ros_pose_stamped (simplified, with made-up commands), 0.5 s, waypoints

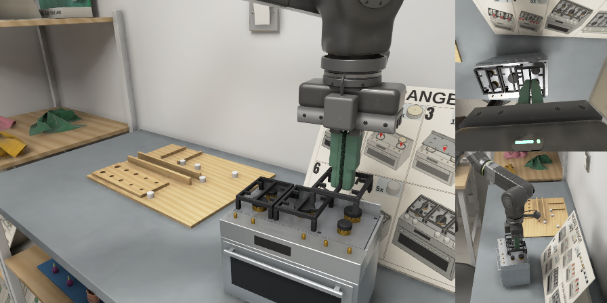R 431 -561 192, 0 0 -100, -5 -100 0, 3. Base. Camera 5 -650 393, 80 49 -36, 51 -86 -4
pose: {position: {x: 0.4310, y: -0.5615, z: 0.1918}, orientation: {x: -1.000, y: 0.026, z: 0.001, w: 0.000}}
gripper: {position: 0.0033}
base: {forward: 0.0000, left: 0.0000, turn_left: 0.000}

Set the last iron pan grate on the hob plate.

pose: {position: {x: 0.4248, y: -0.5754, z: 0.1823}, orientation: {x: -1.000, y: 0.026, z: 0.001, w: -0.001}}
gripper: {position: 0.0003}
base: {forward: -0.0001, left: 0.0000, turn_left: 0.000}
